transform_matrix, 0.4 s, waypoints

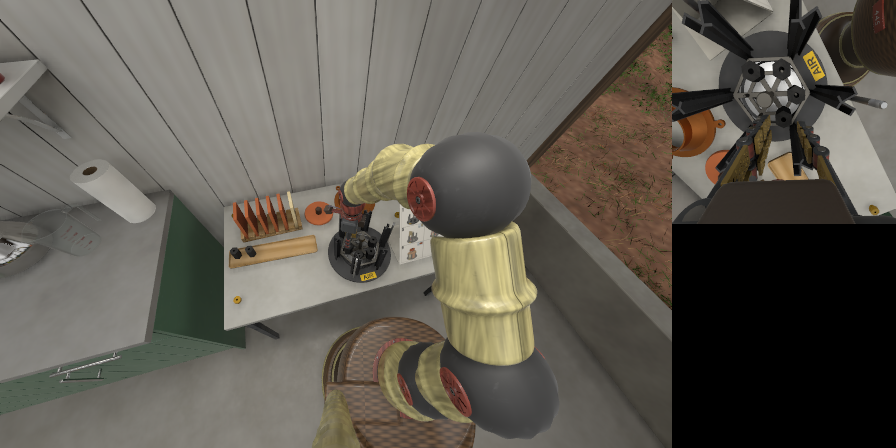R 469 153 155, 0 -1 -100, -97 23 -1, 42. Base. Camera 46 195 924, 54 1 -84, 3 -100 0
matrix: -0.225 -0.974 0.003 0.469 -0.974 0.225 -0.010 0.153 0.009 -0.005 -1.000 0.155; gripper: 0.042
base: 0.000 0.000 0.000

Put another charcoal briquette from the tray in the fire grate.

matrix: -0.234 -0.972 0.001 0.470 -0.972 0.234 -0.009 0.185 0.008 -0.003 -1.000 0.239
base: -0.001 0.000 0.000
